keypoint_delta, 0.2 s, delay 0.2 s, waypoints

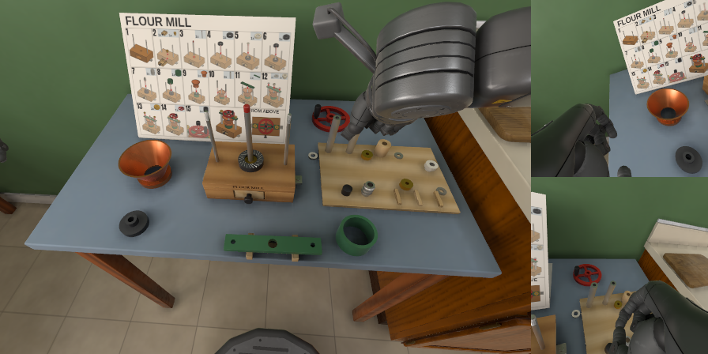R 144 288 324, -22 95 21, 67 -1 74, 0, tips 17 39 106, 19 51 108, 7 44 68, -10 41 61, -22 40 55. L -398 289 231, 26 97 5, 20 0 -98, 25, tips 17 -19 106, 16 -74 108, 6 -44 74, -10 -40 66, -21 -39 60. Base. Head 4 45. Camera 1292, 0 79 62, 100 1 0

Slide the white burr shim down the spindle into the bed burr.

R581500501499502475489502482t500502499i501498499m500500500r500500500l500500500 L500500500499500507501500495t500496500i500504500m500500500r500500501l500499500 B500501500
